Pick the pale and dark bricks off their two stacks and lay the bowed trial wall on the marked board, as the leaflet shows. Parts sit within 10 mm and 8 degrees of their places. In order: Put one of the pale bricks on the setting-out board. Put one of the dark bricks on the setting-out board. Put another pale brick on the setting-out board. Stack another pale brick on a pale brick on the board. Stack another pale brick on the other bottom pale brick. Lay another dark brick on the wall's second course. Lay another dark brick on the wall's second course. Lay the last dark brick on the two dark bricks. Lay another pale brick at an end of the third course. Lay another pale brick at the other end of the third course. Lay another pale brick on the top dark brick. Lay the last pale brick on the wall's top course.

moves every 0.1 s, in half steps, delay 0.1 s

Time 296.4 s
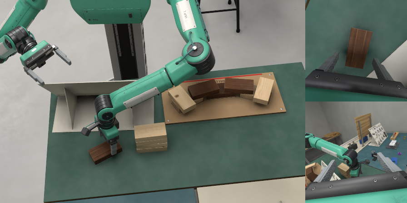C552 R403788504572515432431503428110e315841591 L438867481492600494449501586090e526783514

hold
hold
Le497486498
Le487460494
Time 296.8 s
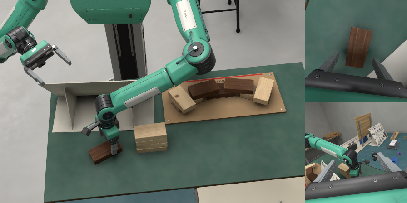C552 R403787504572515432431503428110e315841590 L438867481492600494449501586090e526782514

Le478442493
Le473434494
Re503500502 L501496503e466434497
L502498501e456422497
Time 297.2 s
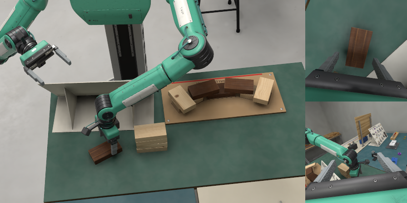C552 R403788504572515432431503428110e315842590 L438868482492600495449501586090e521770512

L501492498499500502500e465446498
hold
hold
hold
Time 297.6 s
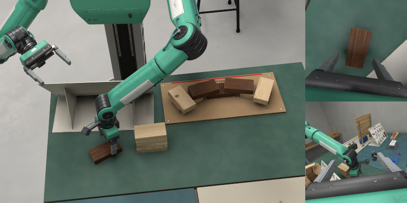C552 R403788504572515432431503428110e315842590 L438867481492599494449501586090e517763512

hold
L499502502
L498508503500502500500
L496526502
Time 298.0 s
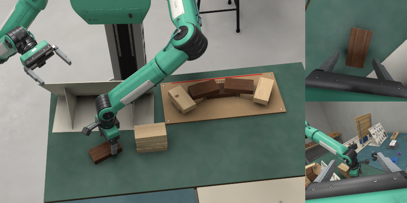C552 R403787504572515432431503428110e315841591 L438868481491599494449501586090e517763512

L496542502502502501492
L496546502
L498536499499500502492
L500522500
